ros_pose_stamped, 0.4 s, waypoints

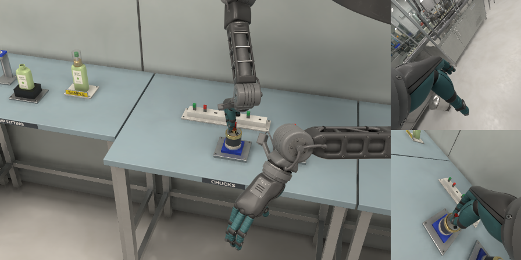R 194 -357 119, 0 -2 -100, -50 -87 2, 1, tips 15 35 124, 16 57 125, 7 45 63, -10 44 55. L 599 96 292, 0 0 -100, -100 0 0, 96, tips 15 12 123, 21 -106 124, 4 -106 125, -13 -107 122. Base. Camera 1210 593 1171, -53 -59 -61, -74 67 0
right_pose: {position: {x: 0.1942, y: -0.3567, z: 0.1189}, orientation: {x: 0.966, y: -0.258, z: 0.002, w: 0.011}}
right_gripper: {position: 0.0010}
right_thumb: {thumb_x: 0.0150, thumb_y: 0.0348, thumb_z: 0.1235}
right_index: {index_x: 0.0160, index_y: 0.0566, index_z: 0.1252}
right_middle: {middle_x: 0.0068, middle_y: 0.0448, middle_z: 0.0629}
right_ring: {ring_x: -0.0098, ring_y: 0.0435, ring_z: 0.0554}
left_pose: {position: {x: 0.5992, y: 0.0955, z: 0.2919}, orientation: {x: -0.707, y: 0.707, z: 0.000, w: 0.000}}
left_gripper: {position: 0.0960}
left_thumb: {thumb_x: 0.0150, thumb_y: 0.0120, thumb_z: 0.1231}
left_index: {index_x: 0.0211, index_y: -0.1056, index_z: 0.1242}
left_middle: {middle_x: 0.0040, middle_y: -0.1062, middle_z: 0.1253}
left_ring: {ring_x: -0.0126, ring_y: -0.1069, ring_z: 0.1215}
base: {forward: 0.0000, left: 0.0000, turn_left: 0.000}

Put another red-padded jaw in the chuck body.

right_pose: {position: {x: 0.1942, y: -0.3568, z: 0.1139}, orientation: {x: 0.966, y: -0.258, z: 0.002, w: 0.012}}
right_gripper: {position: 0.0000}
right_thumb: {thumb_x: 0.0161, thumb_y: 0.0457, thumb_z: 0.1202}
right_index: {index_x: 0.0174, index_y: 0.0453, index_z: 0.1209}
right_middle: {middle_x: 0.0067, middle_y: 0.0443, middle_z: 0.0631}
right_ring: {ring_x: -0.0098, ring_y: 0.0436, ring_z: 0.0554}
left_pose: {position: {x: 0.5991, y: 0.0951, z: 0.2920}, orientation: {x: -0.707, y: 0.707, z: 0.000, w: 0.000}}
base: {forward: 0.0000, left: 0.0001, turn_left: 0.000}
